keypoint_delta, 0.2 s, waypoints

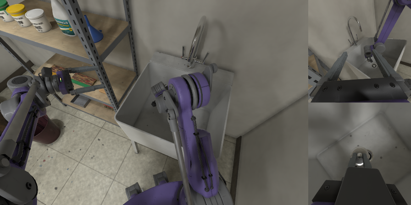R 118 833 515, 38 90 20, 45 1 -89, 19. L -225 439 396, 89 21 41, 37 19 -91, 80. Camera 1000, 0 85 53, 100 0 0

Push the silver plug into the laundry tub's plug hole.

R511546479516500471495500504 L500500500
